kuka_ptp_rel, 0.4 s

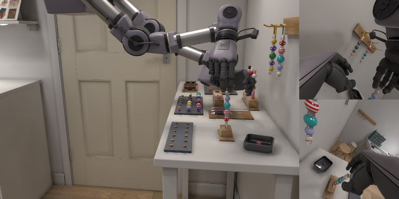R joints 38 -10 62 -45 -107 97, 571 -292 161, 1 0 -100, -19 -98 0, 34, tips 15 22 124, 23 72 125, 5 71 125, -11 40 66, -27 37 60. L joints 42 -17 27 100 -43 -51, 619 -186 142, 0 -98 -19, -95 6 -29, 21, tips 15 -29 125, 22 -65 126, 5 -65 125, -12 -65 122, -32 -65 109. Torso joints 620. Base. Camera 481 -1140 338, -17 95 -25, 99 17 -2

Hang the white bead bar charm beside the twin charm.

R: PTP_REL {A1 -7.16, A2 0.07, A3 17.57, A4 3.23, A5 3.89, A6 -2.19}
R: GRIP(34.6)
L: PTP_REL {A1 -0.13, A2 -0.01, A3 0.24, A4 -0.16, A5 0.01, A6 0.17}
L: GRIP(20.4)
